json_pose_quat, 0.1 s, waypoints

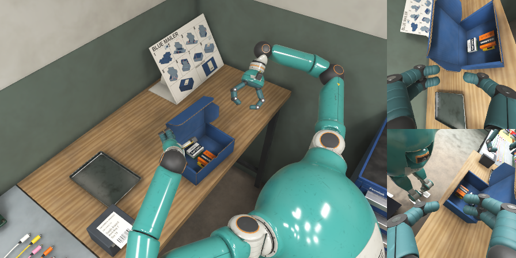R 421 -172 212, -26 72 -65, 75 57 34, 40, tips 0 -29 129, 12 28 131, -12 28 131. L 465 157 221, 58 -55 -60, -72 0 -70, 39, tips 0 29 129, 12 -27 130, -12 -28 130. Base. Camera -95 635 1053, 49 -50 -72, -72 -70 0
{"right": {"position": [0.421, -0.172, 0.212], "rotation": [0.279, -0.341, -0.841, -0.314], "gripper": 0.040, "thumb": [0.000, -0.029, 0.129], "index": [0.012, 0.028, 0.131], "middle": [-0.012, 0.028, 0.131]}, "left": {"position": [0.465, 0.157, 0.221], "rotation": [0.067, -0.553, 0.702, -0.444], "gripper": 0.039, "thumb": [0.000, 0.029, 0.129], "index": [0.012, -0.027, 0.130], "middle": [-0.012, -0.028, 0.130]}, "base": [0.000, 0.000, 0.000]}

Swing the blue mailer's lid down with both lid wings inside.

{"right": {"position": [0.457, -0.165, 0.212], "rotation": [0.297, -0.365, -0.815, -0.338]}, "left": {"position": [0.472, 0.178, 0.211], "rotation": [-0.053, -0.528, 0.725, -0.439], "index": [0.012, -0.028, 0.130]}}
